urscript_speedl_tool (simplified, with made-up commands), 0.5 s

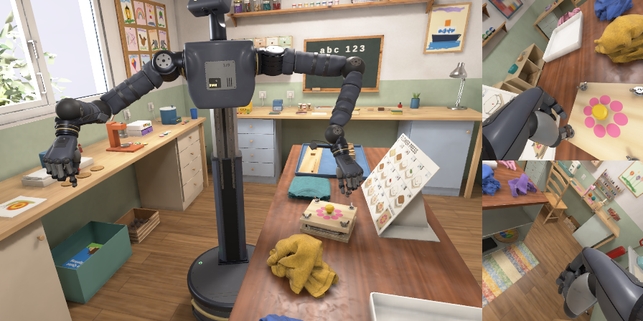R -503 335 805, 0 100 0, 6 0 -100, 0, tips 21 44 80, 17 48 125, 6 43 74, -10 40 66, -22 39 60. L 361 501 1004, 3 100 -1, -29 2 96, 4, tips 15 -33 124, 16 -60 125, 6 -43 74, -10 -40 66, -21 -39 59. Base. Camera 629, -2 34 94, 100 5 0

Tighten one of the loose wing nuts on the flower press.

right: speedl(in_tool([0.000, 0.000, 0.000, 0.00, 0.00, 0.00]), a=5)
right: rq_move(255)
right: set_thumb([0.000, 0.000, 0.000])
right: set_index([0.000, 0.000, 0.000])
right: set_middle([0.000, 0.000, 0.000])
right: set_ring([0.000, 0.000, 0.000])
right: set_little([0.000, 0.000, 0.000])
left: speedl(in_tool([-0.051, -0.002, 0.052, -0.04, 0.03, -0.42]), a=5)
left: rq_move(245)
left: set_thumb([0.000, 0.000, 0.000])
left: set_index([0.000, 0.000, 0.000])
left: set_middle([0.000, 0.000, 0.000])
left: set_ring([0.000, 0.000, 0.000])
left: set_little([0.000, 0.000, 0.000])
set_base([0.000, 0.000, 0.000])
